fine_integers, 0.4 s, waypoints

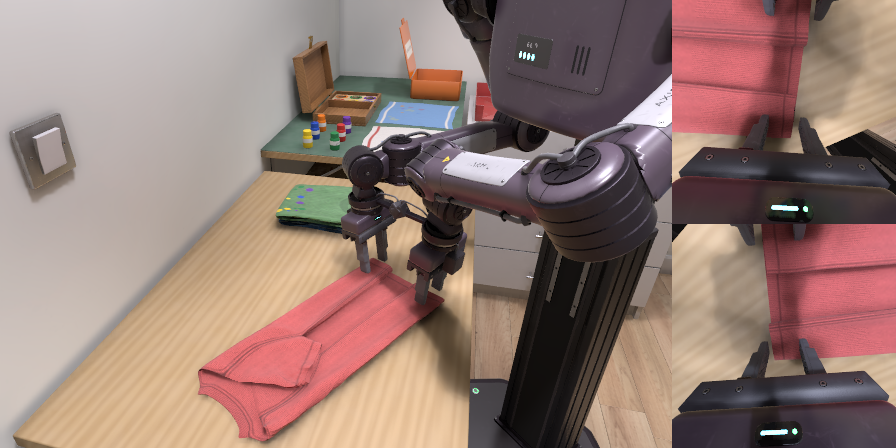R 274 -222 28, -8 10 -99, 96 26 -5, 43. L 238 -88 27, -2 -13 -99, -97 -26 5, 43. Base. Camera 743 448 595, -43 -75 -51, -86 50 -1
27366,-22210,2836,-18385,-23868,-455,4306,23825,-8808,2745,24029,-18411,963,4299,0,0,0

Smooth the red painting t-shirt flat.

27361,-22239,2527,-18385,-23873,-457,4306,23797,-8946,2069,24030,-18407,968,4299,-2,-1,6
